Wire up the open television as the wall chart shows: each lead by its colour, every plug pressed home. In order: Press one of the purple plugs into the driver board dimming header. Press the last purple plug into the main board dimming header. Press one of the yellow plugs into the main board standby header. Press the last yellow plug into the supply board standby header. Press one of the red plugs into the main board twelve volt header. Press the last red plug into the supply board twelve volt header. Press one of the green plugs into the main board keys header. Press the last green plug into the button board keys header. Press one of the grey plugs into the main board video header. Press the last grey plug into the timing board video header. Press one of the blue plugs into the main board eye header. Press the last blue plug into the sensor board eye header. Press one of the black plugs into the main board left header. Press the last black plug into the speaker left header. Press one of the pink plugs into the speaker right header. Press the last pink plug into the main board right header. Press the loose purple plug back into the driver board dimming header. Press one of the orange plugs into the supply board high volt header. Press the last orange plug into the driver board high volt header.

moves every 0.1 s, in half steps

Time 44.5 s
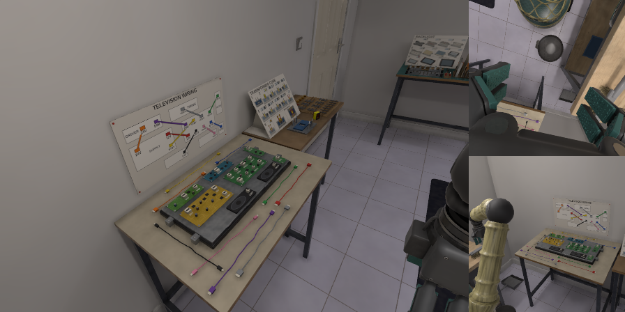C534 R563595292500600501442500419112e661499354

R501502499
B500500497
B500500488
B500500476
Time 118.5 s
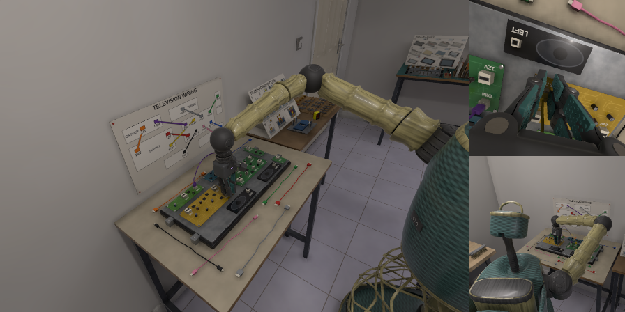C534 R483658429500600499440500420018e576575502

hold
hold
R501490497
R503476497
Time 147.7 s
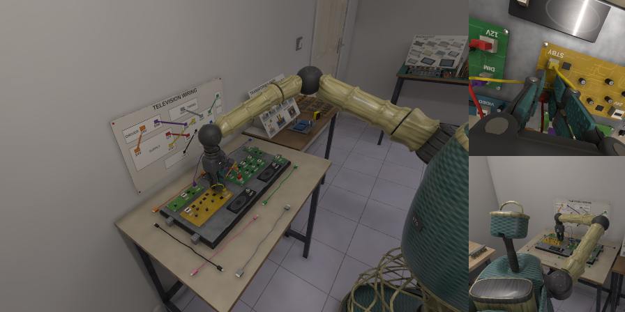C534 R471658438500600499440500420017e573576498

R500498500500500500510
hold
hold
hold
R501498497
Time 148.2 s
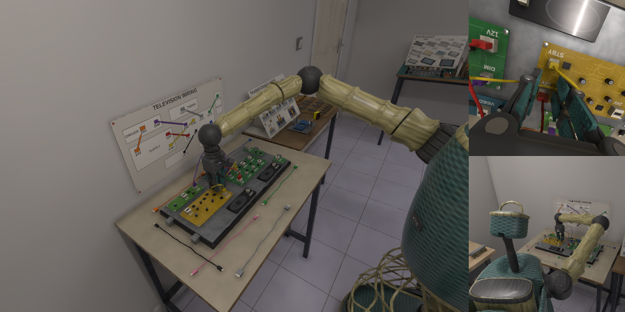C534 R471657438500600499440500420027e573576499

R501490497
R501478497
R508456488
R515436474
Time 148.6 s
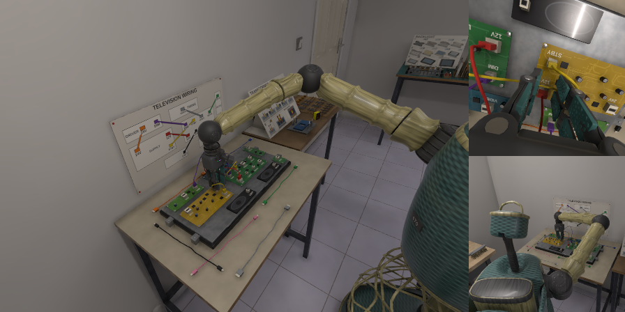C534 R472652437500600499440500420027e574574498

R521414462
R522398460502504499513
R521396469502518499500
R522404481500534500500
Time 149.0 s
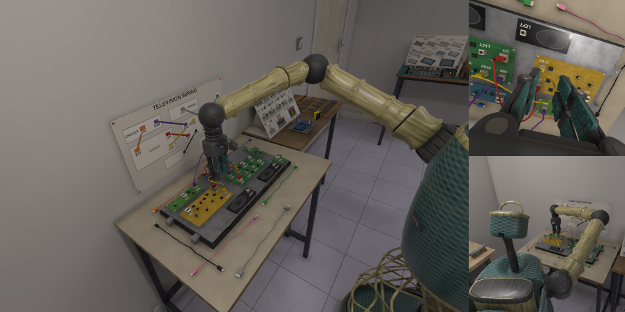C534 R476635430500600500438500422032e577563496

R528422485499558498500
R537442484499578498500
R546466480500590500500
R553482481500594500500
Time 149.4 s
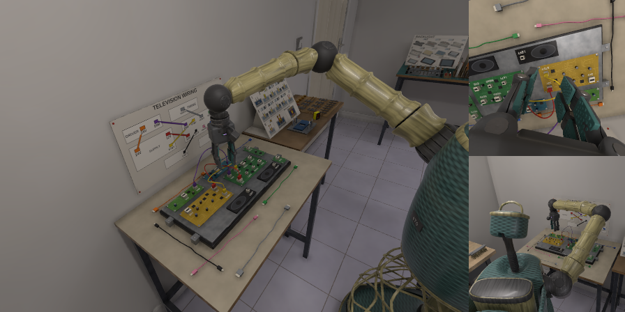C534 R483619426500600500408500460040e583552495

R555498487501596497500
R556510493499596498500
R559532496494586501500
R565552498485574506500
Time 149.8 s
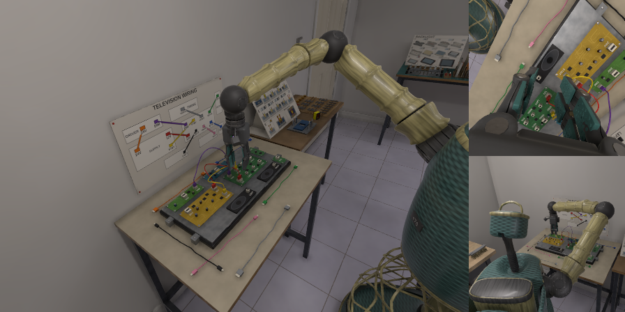C534 R497622424499600498407500537040e592545498

R571576502472550515500
R574588498460528524500e594560603
R570594500453512532500e605554594
R562594501450502535500e605544578
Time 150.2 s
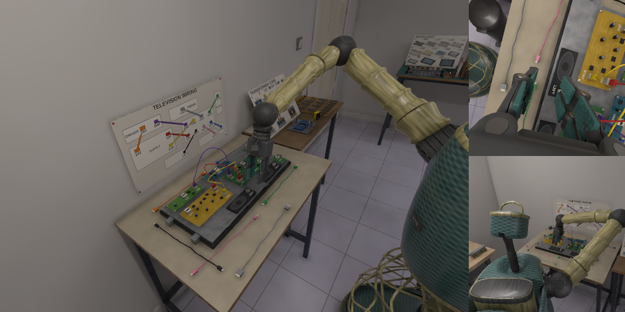C534 R512640424480594474420500560040e611553516

R547586503452498534500e591572578
R531576506455500533500
R517558510466500526500
R508534509479500518500
